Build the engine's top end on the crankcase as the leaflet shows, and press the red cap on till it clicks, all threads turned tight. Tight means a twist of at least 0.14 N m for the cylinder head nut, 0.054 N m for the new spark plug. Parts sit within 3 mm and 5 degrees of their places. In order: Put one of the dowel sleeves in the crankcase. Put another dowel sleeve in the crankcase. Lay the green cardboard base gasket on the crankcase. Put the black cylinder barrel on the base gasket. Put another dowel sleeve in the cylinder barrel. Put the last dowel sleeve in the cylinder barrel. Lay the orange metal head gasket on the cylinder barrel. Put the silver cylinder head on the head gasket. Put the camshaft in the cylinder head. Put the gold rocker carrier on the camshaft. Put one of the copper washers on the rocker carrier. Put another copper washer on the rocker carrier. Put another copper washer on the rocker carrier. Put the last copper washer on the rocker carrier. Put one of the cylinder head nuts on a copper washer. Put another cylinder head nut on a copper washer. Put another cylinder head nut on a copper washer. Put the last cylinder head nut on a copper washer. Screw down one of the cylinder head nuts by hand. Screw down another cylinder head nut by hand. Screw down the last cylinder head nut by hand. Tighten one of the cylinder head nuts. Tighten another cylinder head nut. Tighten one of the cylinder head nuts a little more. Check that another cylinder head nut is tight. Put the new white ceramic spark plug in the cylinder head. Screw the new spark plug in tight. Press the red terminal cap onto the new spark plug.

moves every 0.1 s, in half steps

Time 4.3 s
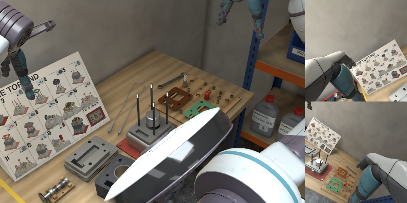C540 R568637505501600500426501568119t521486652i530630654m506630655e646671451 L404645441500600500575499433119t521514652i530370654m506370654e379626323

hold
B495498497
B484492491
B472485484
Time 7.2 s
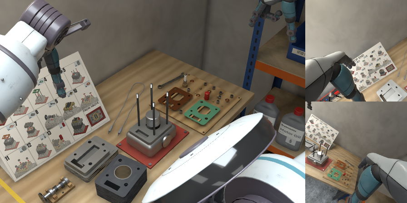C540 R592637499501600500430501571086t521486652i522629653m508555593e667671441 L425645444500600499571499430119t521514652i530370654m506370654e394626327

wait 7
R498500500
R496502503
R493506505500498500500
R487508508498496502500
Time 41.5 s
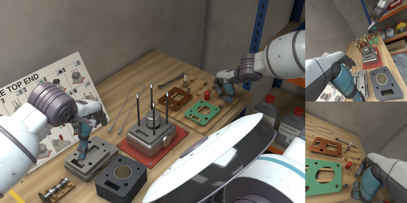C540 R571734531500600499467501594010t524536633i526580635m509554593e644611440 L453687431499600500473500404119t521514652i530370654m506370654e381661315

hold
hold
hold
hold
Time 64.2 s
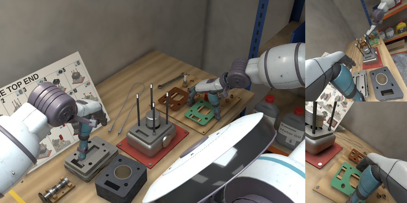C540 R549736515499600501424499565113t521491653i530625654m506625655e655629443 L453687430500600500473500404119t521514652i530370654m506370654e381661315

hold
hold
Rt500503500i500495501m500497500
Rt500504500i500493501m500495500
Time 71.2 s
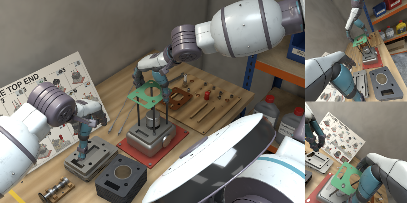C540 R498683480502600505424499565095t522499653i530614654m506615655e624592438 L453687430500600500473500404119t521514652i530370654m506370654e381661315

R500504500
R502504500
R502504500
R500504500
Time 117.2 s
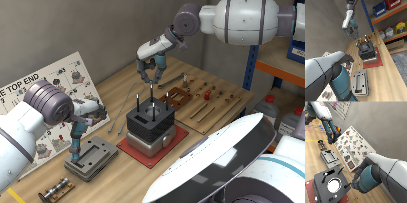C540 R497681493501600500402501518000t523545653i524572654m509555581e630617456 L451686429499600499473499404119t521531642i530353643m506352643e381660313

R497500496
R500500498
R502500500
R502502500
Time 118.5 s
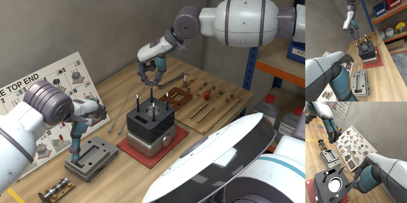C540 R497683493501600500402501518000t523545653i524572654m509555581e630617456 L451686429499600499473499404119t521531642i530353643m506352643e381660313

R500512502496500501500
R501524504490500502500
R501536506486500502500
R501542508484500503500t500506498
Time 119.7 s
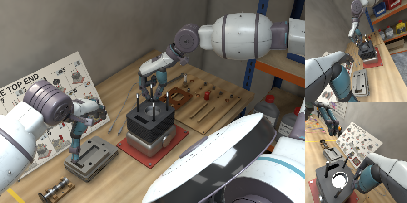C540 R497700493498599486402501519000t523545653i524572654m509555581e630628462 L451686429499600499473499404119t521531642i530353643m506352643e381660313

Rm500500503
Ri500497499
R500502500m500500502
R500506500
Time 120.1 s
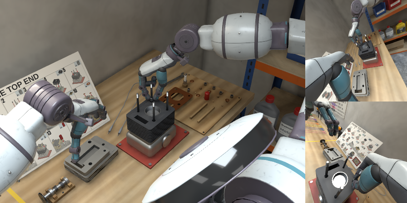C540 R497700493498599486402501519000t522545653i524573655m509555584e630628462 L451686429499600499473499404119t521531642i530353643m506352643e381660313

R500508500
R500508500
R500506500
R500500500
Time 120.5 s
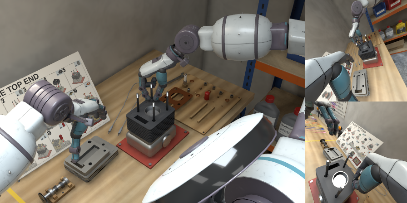C540 R497701493498599486402501519000t522545653i524573655m509555584e630629463 L451686429499600499473499404119t521531642i530353643m506352643e381660313

hold
hold
hold
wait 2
Rt500502500i500498500
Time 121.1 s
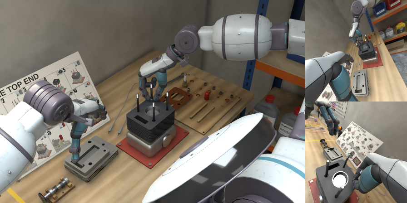C540 R497701493498599486402501519000t522545653i524573655m509555584e630629463 L451686429499600499473499404119t521531642i530353643m506352643e381660313

Rt500501500i500499500
Rt500499500i500501500
hold
Rt500499500i500501500
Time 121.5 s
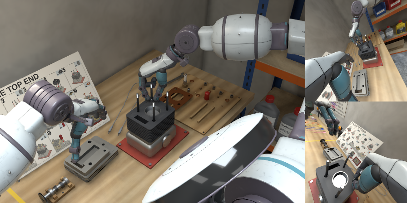C540 R497701493498599486402501519000t521544653i524574655m509555584e630629463 L451686429499600499473499404119t521531642i530353643m506352643e381660313

Rt500498500i500501500
Rt500495500i499504500
Rt500492500i499505500m500500503
Rt500491500m500501504
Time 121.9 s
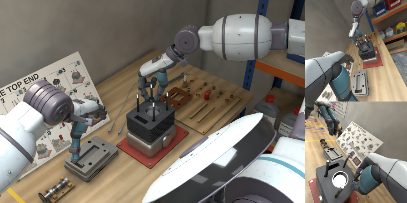C540 R497701493498599486402501519006t521540653i523578655m509555585e630629463 L451686429499600499473499404119t521531642i530353643m506352643e381660313

Rt500493500i500502500m500501504
Rm500500503
Rt500501500m500500503
hold
Rt500503500m500500502
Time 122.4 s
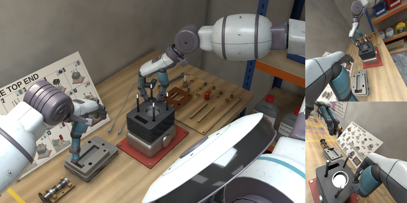C540 R497701493498599486402501519012t521535653i523579655m509555591e630629463 L451686429499600499473499404119t521531642i530353643m506352643e381660313

Rm500500502
Rt500502500
Rt500502500m500499501
hold
hold
R500502502
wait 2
R501490504i500499500
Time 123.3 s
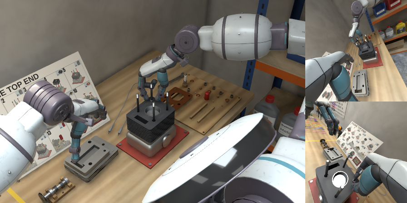C540 R498701493498599486402501519009t522538653i523579655m509554593e630629463 L451686429499600499473499404119t521531642i530353643m506352643e381660313

R502472512t500503499i500496499m500500499
R504442524t500501500i500499500m500500501
R508420535500500498500m500500501
R511408539t500499500
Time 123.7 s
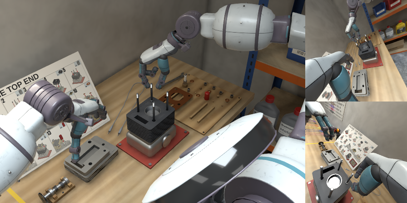C540 R498690498498599486402501519007t522539653i523578655m509554593e630627462 L451686429499600499473499404119t521531642i530353643m506352643e381660313

R517418540500498500500
R531470554502496500500
R546524571504494499500
R557556584506494499500e512542512
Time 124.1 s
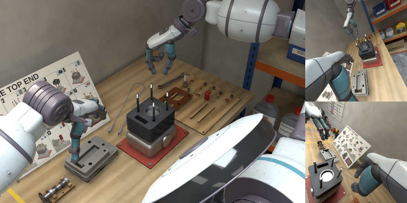C540 R506684511499599488401501516007t522538653i523578655m509554593e630629462 L451686429500600499473499404119t521531642i530353643m506352643e381660313

R557560584506492499500e510538511
R556556580506492499500
R556556578506492499500
R556556578508494499500
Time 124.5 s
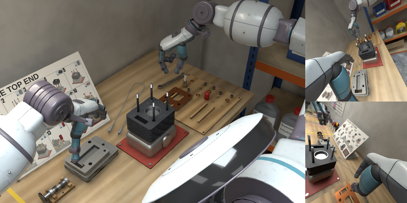C540 R517696528500600492400500510007t522538653i523578655m509554593e632637465 L451686429499600499473499404119t521531642i530353643m506352643e381660313

R556556580508494499500
R556556580508494499500
R554556580506492499500
R554556578506492499500
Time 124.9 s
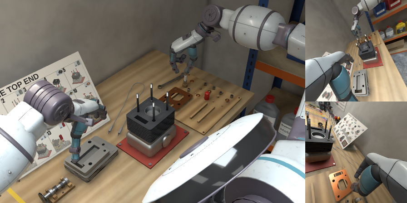C540 R529708545500600496400500505007t522538653i523578655m509554593e631644468 L451686429499600499473499404119t521531642i530353643m506352643e381660313

R551554577506494499500
R543544564506496499500
R532532547506496497500
R516516524
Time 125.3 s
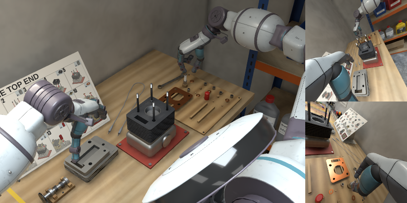C540 R537716557501600499400501501007t522538653i523578655m509554593e627647471 L451686429499600499473499404119t521531642i530353643m506352643e381660313

R505506507
hold
hold
hold
hold
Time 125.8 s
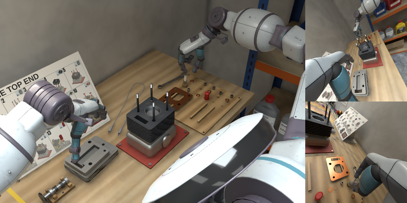C540 R537716557501600500400501501007t522538653i523578655m509554593e626647471 L451686429500600499473499404119t521531642i530353643m506352643e381660313

hold
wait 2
R499510480500506502500
R498522464500512502500
R500530464500510502500
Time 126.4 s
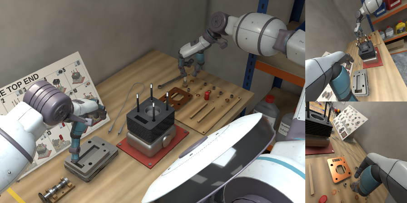C540 R537719553501600500400501506007t522538653i523578655m509554593e631649469 L451686429500600499473499404119t521531642i530353643m506352643e381660313

R500528476500506502500
R498528488
R497528496
R500526500
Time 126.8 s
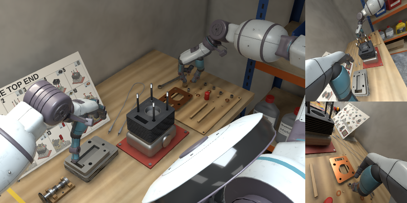C540 R536725550500600500400500508007t522538653i523578655m509554593e634652468 L451686429500600499473499404119t521531642i530353643m506352643e381660313

R500526500
R500524500
R500524500
R500526500
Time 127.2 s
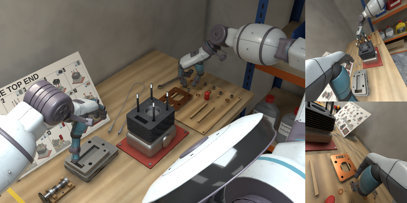C540 R537730550500600500400500508007t522538653i523578655m509554593e634653469 L451686429499600499473499404119t521531642i530353643m506352643e381660313

R500526502
R500526502
R500524500
R500514500
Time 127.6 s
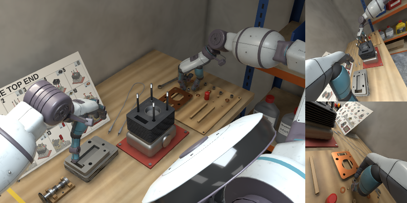C540 R537735550500600500400500508007t522538653i523578655m509554593e633654469 L451686429499600499473499404119t521531642i530353643m506352643e381660313

R500504500
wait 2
R500502500
R500506500
R500508500
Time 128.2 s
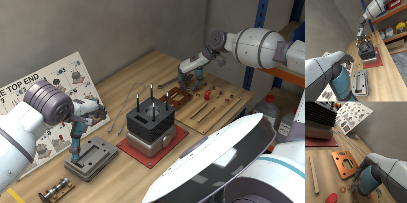C540 R537736550500600500400500508007t522538653i524578655m509554593e633655469 L451686429499600499473499404119t521531642i530353643m506352643e381660313

R500500500
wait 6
R500502500
R500506500
R500510500500500498500
R500500500500500500500
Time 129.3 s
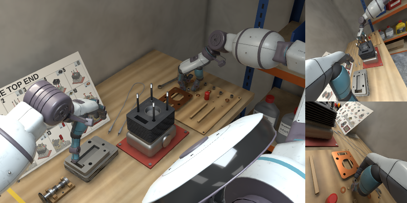C540 R536736550500600500400500508007t522538653i524578655m509554593e633655470 L451686429499600499473499404119t521531642i530353643m506352643e381660313

hold
hold
hold
hold
hold
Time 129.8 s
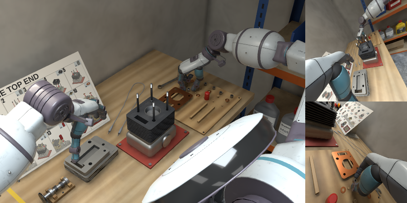C540 R537736550500600500400500508007t522538653i524578655m509554593e633655469 L451686429500600499473499404119t521531642i530353643m506352643e381660313

R500500500500500498500i500499500
Rt500504500i501495500
hold
Ri501495500
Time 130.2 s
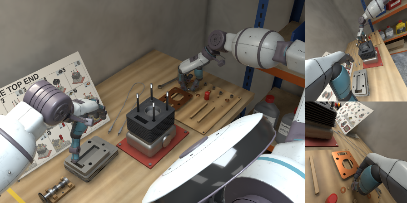C540 R537736550500600500400500508002t522542653i524574655m509554593e633654469 L451686429500600499473499404119t521531642i530353643m506352643e381660313

Rt499503500i500495500
Rt499503500i500495500
Rt500499500i500499499
Rt501502499i501496498m500500498
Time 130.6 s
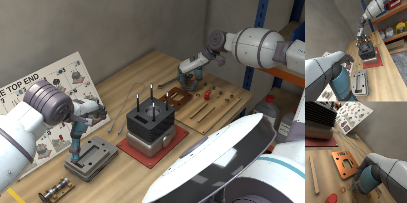C540 R537736550500600500400500508001t521542653i524571655m509554593e633654469 L451686429499600499473499404119t521531642i530353643m506352643e381660313

Rt501505498i501495498m500499496
hold
Rm500500496
Rm500500496
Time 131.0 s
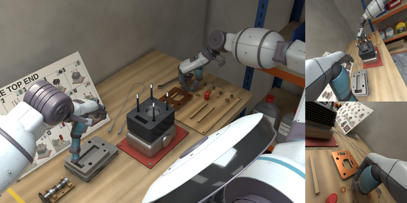C540 R537736550500600500400500508000t521543652i524571655m509554588e633654469 L451686429499600499473499404119t521531642i530353643m506352643e381660313

Rm500500496
Rm500500496
R500496500
R500490500m500500497
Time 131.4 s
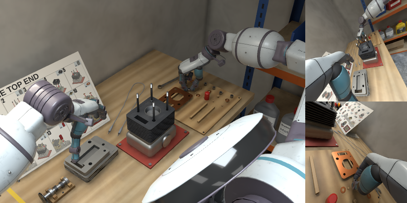C540 R537735550500600500400500508000t521543652i524571655m509554584e633654469 L451686429499600499473499404119t521531642i530353643m506352643e381660313

R500478500
R500464500m500501498
R500450500
R500444500
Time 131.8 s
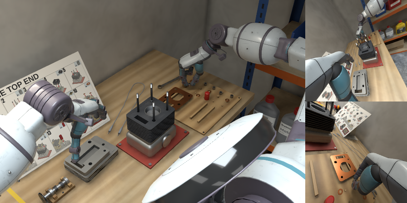C540 R537727550500600500400500508000t521543652i524571655m509555582e634653469 L451686429500600499473499404119t521531642i530353643m506352643e381660313

R499440496
R496440490
R488434474498502500500
R478426453
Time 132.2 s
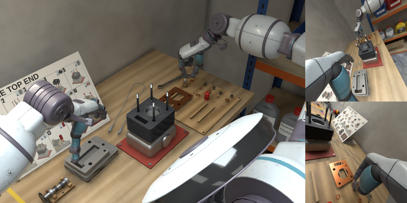C540 R535714547500600499400500509000t521543652i524571655m509555582e636651467 L451686429500600499473499404119t521531642i530353643m506352643e381660313

R471426434500504500500
R464430419500504498500
R459440410
R456446406498502500500
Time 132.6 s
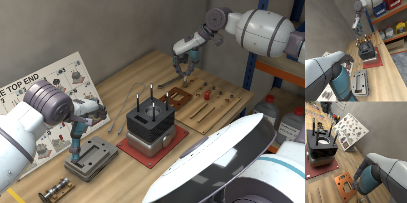C540 R527700530501600500401501511000t521543652i524571655m509555582e641650463 L451686429500600499473499404119t521531642i530353643m506352643e381660313

R456452404498502500500
R456452404498504500500
R456452404
R454452404498502500500
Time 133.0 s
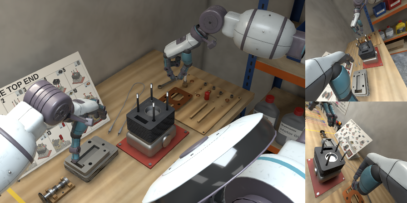C540 R518690510501600500401501513000t521543652i524571655m509555582e644649461 L451686429500600499473499404119t521531642i530353643m506352643e381660313

R454452404498502500500
R454452404
R456452404498502500500
R455452402498504500500
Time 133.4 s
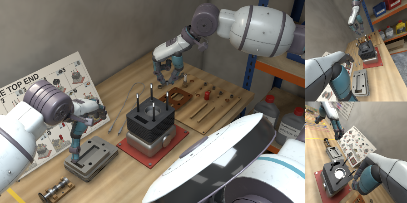C540 R510682493501600500401501515000t521543652i524571655m509555582e643641459 L451686429500600499473499404119t521531642i530353643m506352643e381660313

R453458400
R453468400498504500500
R459488412
R466504429
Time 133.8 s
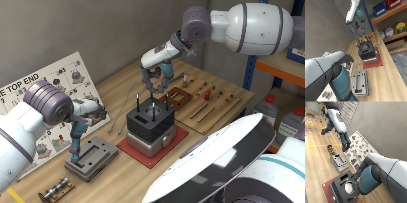C540 R500675471502600499402502518000t521543652i524571655m509555582e638628457 L451686429500600499473499404119t521531642i530353643m506352643e381660313

R481518459498502502500
R492520487
R500516502
hold
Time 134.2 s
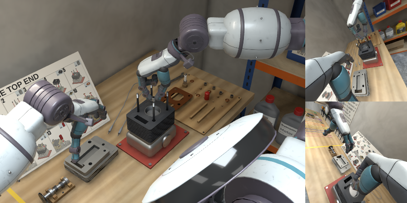C540 R499678467501600499402501519000t521543652i524571655m509555582e637626457 L451686429499600499473499404119t521531642i530353643m506352643e381660313

R500500500
hold
hold
hold
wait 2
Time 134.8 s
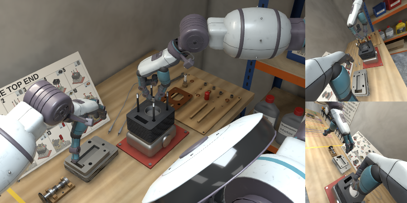C540 R499678467501600499402501519000t521543652i524571655m509555582e637627457 L451686429500600499473499404119t521531642i530353643m506352643e381660313

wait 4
R502502500502498500500
R502504500
R502506500502500500500
R500506500
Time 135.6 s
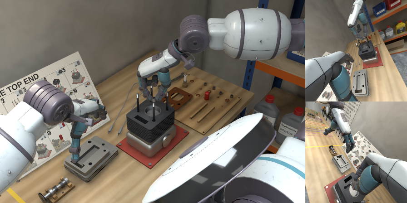C540 R499679467501600500402501518000t521543652i524571655m509555582e638627457 L451686429499600499473499404119t521531642i530353643m506352643e381660313

R500506500
R500506500
R500506500
R500506500
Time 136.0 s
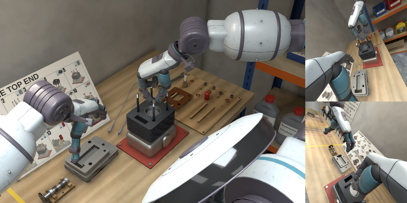C540 R499680467501600500402501518000t521543652i524571655m509555582e638627457 L451686429500600499473499404119t521531642i530353643m506352643e381660313

R500506500
R500506500t502504499m500501499
R500506500
R500506500
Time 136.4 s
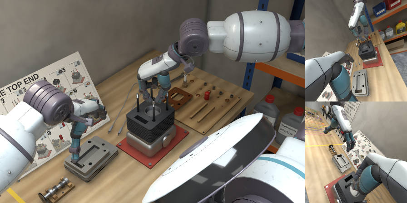C540 R499681467501600500402501518000t522543652i524571655m509556581e638628457 L451686429499600499473499404119t521531642i530353643m506352643e381660313

R500508500
hold
hold
hold
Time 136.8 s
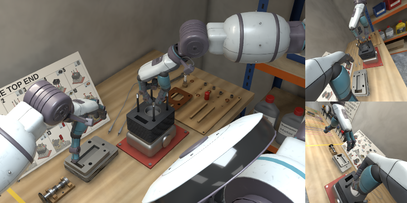C540 R499682467501600500402501518000t522543652i524571655m509556581e638628457 L451686429499600499473499404119t521531642i530353643m506352643e381660313

R502512502496500501500
R502524502490500502500
R501536506486500502500
R501542506484500503500
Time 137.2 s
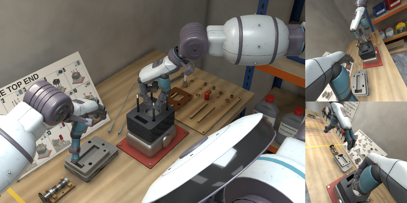C540 R499687467500600494402501518000t523543652i524571655m509556581e638632459 L451686429499600499473499404119t521531642i530353643m506352643e381660313

R503550506486500502500
R503554504488500504500
R500548502
R500538502t499504499
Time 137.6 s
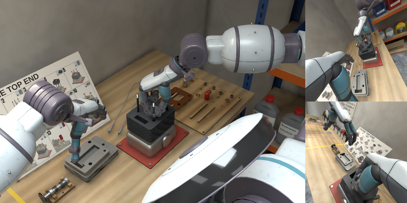C540 R499697468498599486402501518000t523543652i524571655m509556581e639638461 L451686429499600499473499404119t521531642i530353643m506352643e381660313

R500522500
hold
hold
hold
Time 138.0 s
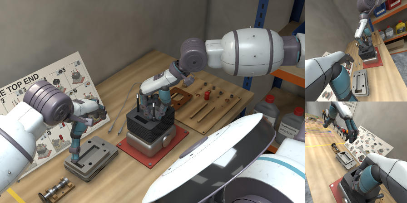C540 R499700468498599486402501518000t522543652i524571655m509556581e639639461 L451686429499600499473499404119t521531642i530353643m506352643e381660313

hold
hold
R500502502
R500506502
R500508502
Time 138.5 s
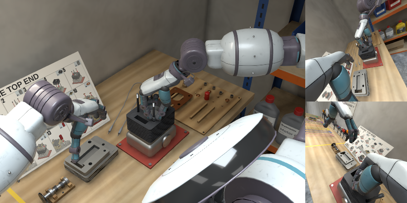C540 R499700468498599486402501518000t522543652i524571655m509556581e639639461 L451686429500600499473499404119t521531642i530353643m506352643e381660313

R500508502
R500506502
R500500500
hold
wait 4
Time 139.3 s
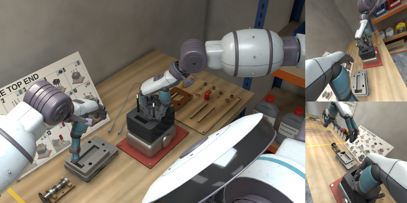C540 R499701468498599486402501518000t522543652i524571655m509556581e639639461 L451686429500600499473499404119t521531642i530353643m506352643e381660313

Rt499503499i500497499
Rt500501500i500499500
Rt500499500i500501500
hold
Rt500499500i500501500
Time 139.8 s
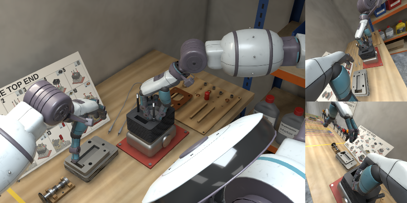C540 R499701468498599486402501518002t522542653i524572655m509556581e639639461 L451686429499600499473499404119t521531642i530353643m506352643e381660313

Rt500499500i500501500
Rt500496500i499504500
Ri499505500
Ri499505500
